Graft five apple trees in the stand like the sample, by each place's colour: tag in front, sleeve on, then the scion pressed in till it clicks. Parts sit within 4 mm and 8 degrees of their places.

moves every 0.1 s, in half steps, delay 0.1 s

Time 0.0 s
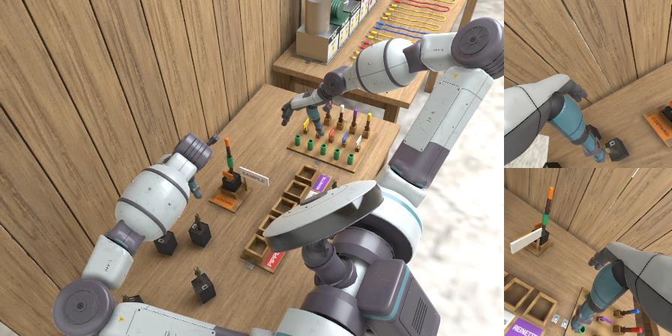C548 R529761534500600499412500548119t521486652i530630654m506630655e627644466 L427747458500600500588500452119t522514652i530370654m506370654e401707341

hold
R500496500e496494499 L500496500
R500490500e487478495 L500488500e498518506
R500478500e481462492 L501478498e497526510
R500468500e479452494 L500470500e500518510
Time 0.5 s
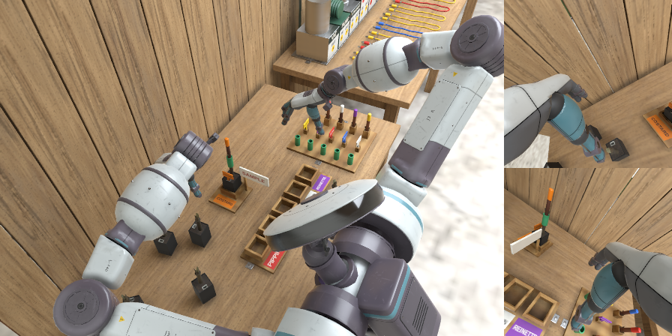C548 R529759534500600499412500548119t521486652i530630654m506630655e626642465 L427745458500600500588500452119t522514652i530370654m506370654e401708341

R500460500e482446494 L500460500e503502510
R501454498e485444490 L501452498e505496509
R501448498e486444489 L503448500e505492509
R500450500e489446491 L500450500e505486509
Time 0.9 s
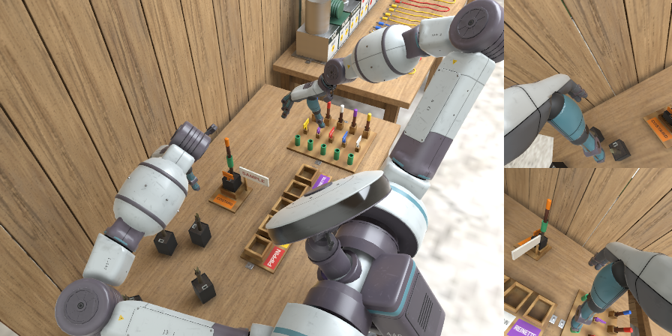C548 R529748534500600500412500548119t521486652i530630654m506630655e622628462 L427734458500600500588500452119t522514652i530370654m506370654e401709344

R500456500e491450495 L499456502e505482507
R499460502e492454497 L499460502e506480505
R499462502502500501500e492456497 L500462500500500503500e505478504
R500462500e494456498 L500462500e506478502
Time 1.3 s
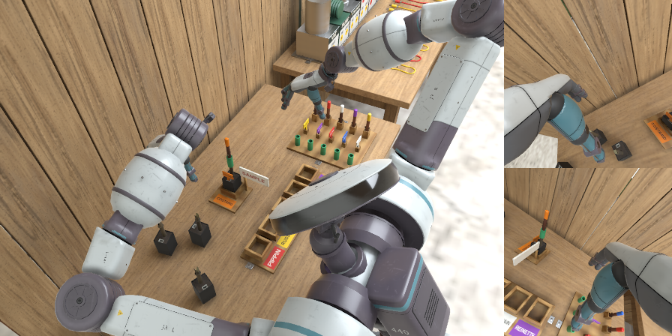C548 R529739534500600500412500548119t521486652i530630654m506630655e620618462 L427725458499600500588501452119t522514652i530370654m506370654e403705345

R501458498e494454498 L503458500e508476503
R500454500e492452497 L500454500e508472503
R500454500e492452497 L500454500e508472503
R500458500e496454499 L500458500e506472502
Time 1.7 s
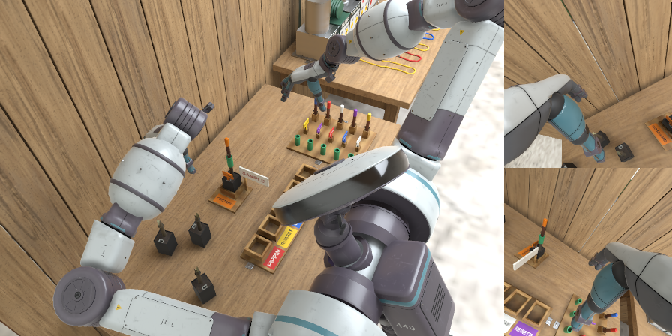C548 R529731534499600500412499548119t521486652i530630654m506630655e619610461 L427717458499600500588501452119t522514652i530370654m506370654e404700346

R500458500e496454499 L500458500e509472502
R500456500e496454499 L500456500e509472502
R500456500499500502500e499454502 L500458500e509470502
R500456500e499454502 L500454500e510468500
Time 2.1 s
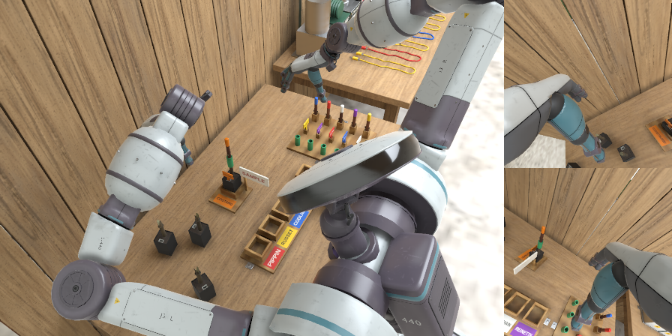C548 R529721534499600500412499548119t521486652i530630654m506630655e618600460 L427707458499600500588501452119t522514652i530370654m506370654e406694346

R500458500e496452502 L500456500e510470500
R500456500e496450499 L503456500e513470500
R500456500e494450501 L501458498e513470500
R500458500e493450502 L500458500e516472500
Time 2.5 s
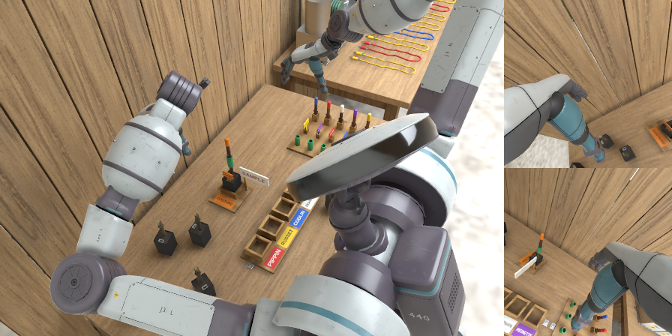C548 R529711534499600500412499548119t521486652i530630654m506630655e617587461 L427696458499600500588501452119t522514652i530370654m506370654e409686347

R500460500e492450504 L500460500e516474500
R500464500e491450505 L500464500e518478499
R500470500e491454511 L499474502e521482496
R497482500e490462515 L499486502e521492496
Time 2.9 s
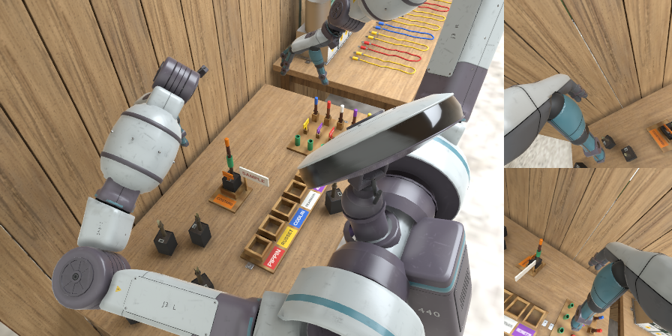C548 R529703534499600500412499548119t521486652i530630654m506630655e616579461 L427689458499600500588501452119t522514652i530370654m506370654e411682347

R497494500500500497500e490478513 L497498500498500499500e517510501
R499504502e489492507 L497508500e508522506
L499506502
hold
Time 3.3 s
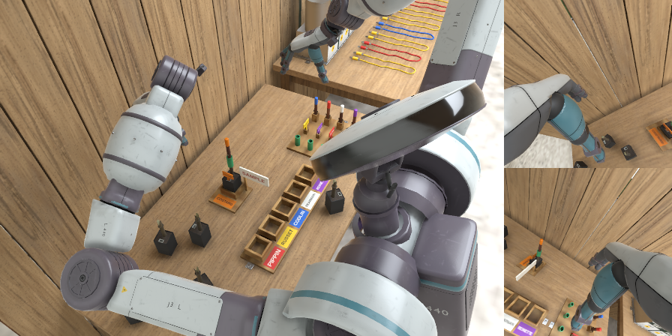C548 R529703534500600499412501548119t521486652i530630654m506630655e613574464 L426690458500600499588499452119t522514652i530370654m506370654e415684347

hold
R502496497
hold
B497497499
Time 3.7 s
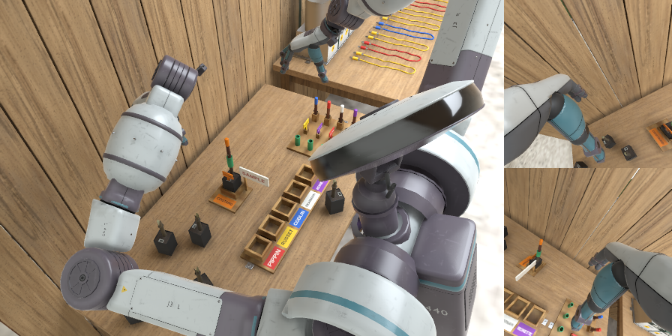C548 R529702534500600499412500548119t521486652i530630654m506630655e613574464 L427689458500600500588500452119t522514652i530370654m506370654e415683347

B494492498
B491487497
L508494503500500500500 B487482496
B484478495
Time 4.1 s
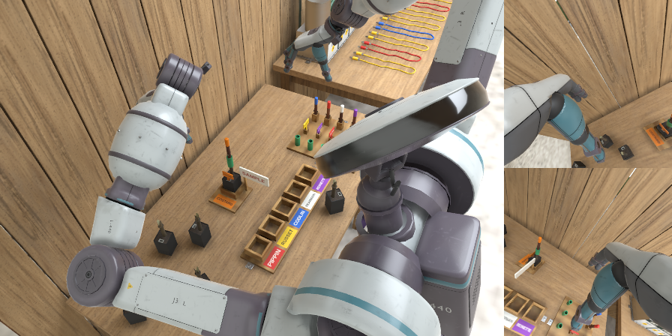C548 R534702536500600500413500548119t521486652i530630654m506630655e617574465 L431689461500600500587500451119t522514652i530370654m506370654e418683349

B481475495
B479472494
B476468493
B475466493
